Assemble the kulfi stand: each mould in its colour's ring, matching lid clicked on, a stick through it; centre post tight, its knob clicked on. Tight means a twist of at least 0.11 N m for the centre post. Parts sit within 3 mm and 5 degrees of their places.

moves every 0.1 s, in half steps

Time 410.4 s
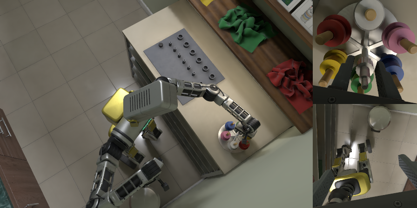C571 R495799266500600500443500418110e441774230 L632882333500600500412500547036e578832382

L500500500500390500500
L500500500500390500500
L500500500500388500500e496512494
L500500498500388500500
L500502500500388500500
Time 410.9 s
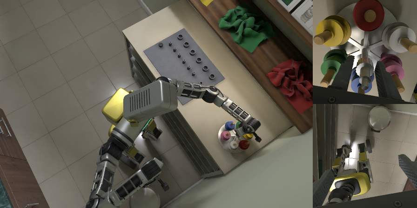C571 R495799266500600500443500418110e441774230 L632882333499600500414500448036e578834380

L500500500500388498500
L500500500500390498500
L500500500500390500500
L500500500500388500500
L500500500500388500500
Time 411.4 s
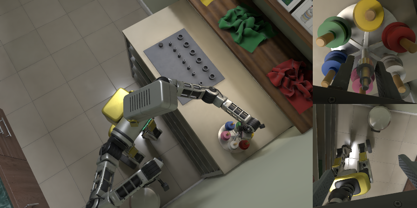C571 R495799266500600500443500418110e441774230 L632882333500600500501500400036e577836379

L500500498498390500500e494514494
L500500500500390500500
L500500500500388500500
L500500500500388500500
L500500500500388500500
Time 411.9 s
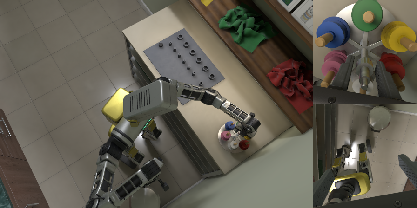C571 R495799266500600500443500418110e441774230 L632882333500600499586500449036e576839378

L500500500500388500500
L500500500500388500500
L500500500500394500500
L500500500500420500500
L500502500500450500500
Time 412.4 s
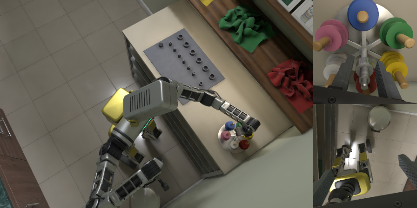C571 R495799266500600500443500418110e441774230 L632882333500600500594500534036e575840376

L500502500500476500500
L500500500500492500500
hold
L500500500500500500476
hold
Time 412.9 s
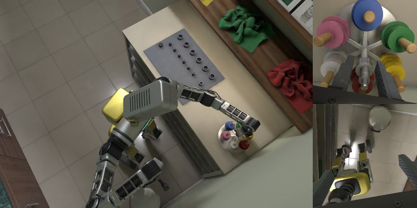C571 R495799266500600500443500418110e441774230 L632882333500600500591500541025e575841376

hold
hold
L500500500500504500500
L500502500500516500500e498506498
L500504500500534500500
L500504500500566500500
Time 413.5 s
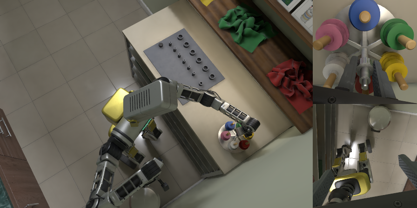C571 R495799266500600500443500418110e441774230 L632882333500600500596500529025e575841376

L500504500500594500500
L500504500500606500500
L500504500500608500500
L500504500500610500500
L500504500502610500500
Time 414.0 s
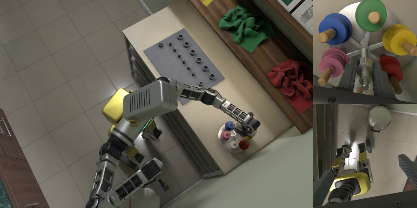C571 R495799266500600500443500418110e441774230 L632882333500600499580500440025e576839378

L500504500502610500500
L500504500500610500500
L500504500500610500500
L500504500502610500500
L500504500502610500500e500496500
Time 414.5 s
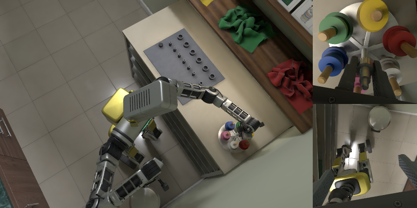C571 R495799266500600500443500418110e441774230 L632882333500600500492500400025e577836380

L500504500500610500500
L500504500500610500500
L500504500502610500500
L500504500502608500500
L500504500500608500500
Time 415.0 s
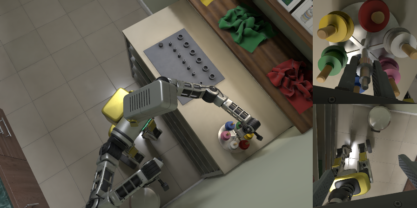C571 R495799266500600500443500418110e441774230 L632882333500600500412500453025e578834380

L500504502500610500500
L500504500500610500500
L500504500502610500500
L500504500500610500500
L500504500500608500500e500502502
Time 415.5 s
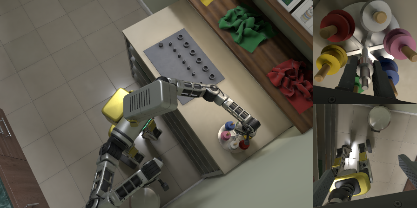C571 R495799266500600500443500418110e441774230 L632882333500600500413500550025e578832381

L500502500500608500500
L500502500500610500500
L500502500500610500500
L500502500500608500500
L500502500500604500500
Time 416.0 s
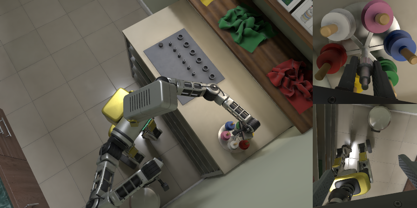C571 R495799266500600500443500418110e441774230 L632882333500600500495500600025e579831382

L500502500500580500500
L500500500500550500511
L500500500500524500500
hold
hold
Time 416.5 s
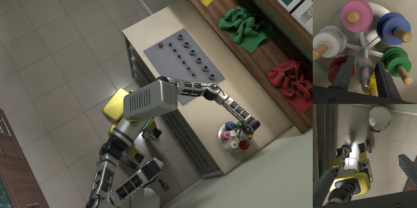C571 R495799266500600500443500418110e441774230 L632883333500600500537500593036e579830382

L500500500500492500500
L500500500500454500500
L500500500500420500500
L500500500500438500500
hold
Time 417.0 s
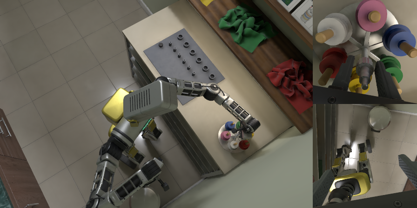C571 R495799266500600500443500418110e441774230 L632882333500600500498500600036e579830382

hold
hold
L500500500500454500500
L500500500500408500500
L500500500500390500500
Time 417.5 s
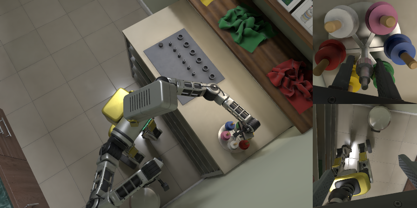C571 R495799266500600500443500418110e441774230 L632882333500600500465500594036e579831382

L500500500500390500500e496512496
L500500500500388500500
L500500500500388500500
L500500500500388498500
L500500500500390500500
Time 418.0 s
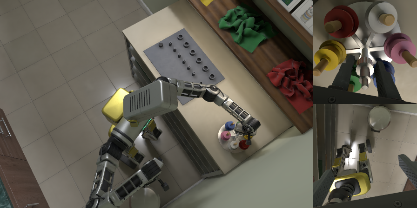C571 R495799266500600500443500418110e441774230 L631882333500600500402500518036e578833381

L500500500500390500500
L500500500500388500500
L500500500500388500500
L500500500500388500500
L500500500500388500500e496514494
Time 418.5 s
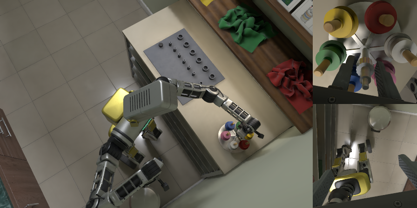C571 R495799266500600500443500418110e441774230 L632882333499600500434500424036e578834380

L500500500500390500500
L500502500500390500500
L500500500500388500500
L500500498500388500500
L500500498500388500500
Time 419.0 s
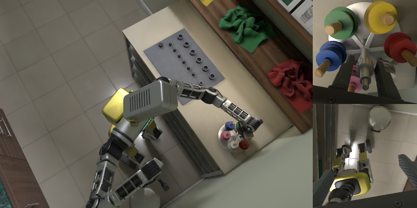C571 R495799266500600500443500418110e441774230 L632882333499600499531500405036e577837379

L500500500500388500500
L500500502500390500500
L500500500500390500500
L500500500500388500500e495514488
L500500500500388500500
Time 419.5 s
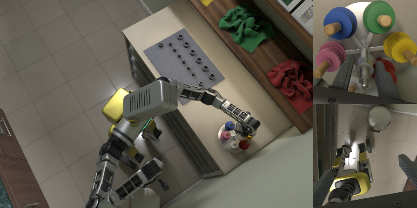C571 R495799266500600500443500418110e441774230 L632882333500600499598500478036e576840377

L500502500500394500500
L500500500500420500500
L500500500500448500500
L500500500500476500500
hold
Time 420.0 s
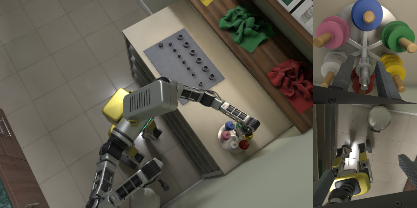C571 R495799266500600500443500418110e441774230 L632883333500600500592500540036e575841376

L500500500500500500500
L500500500500500500476
hold
hold
hold
L500500500500502500500
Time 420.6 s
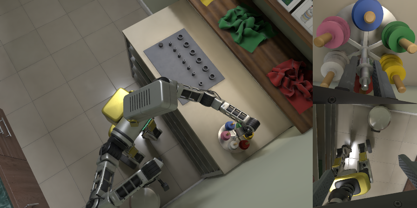C571 R495799266500600500443500418110e441774230 L632883333500600500591500540025e575841376

L500502500500516500500
L500504500500534500500
L500504500500566500500
L500504500502594500500
L500504500502606500500
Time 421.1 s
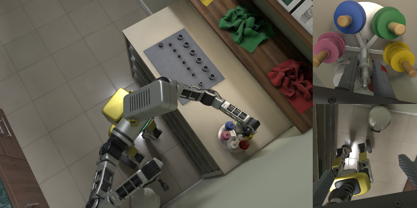C571 R495799266500600500443500418110e441774230 L632883333500600500599500486025e576840377

L500504500500608500500
L500504500500608500500
L500504500502610500500
L500504500502610500500
L500504500500608500500e502498502
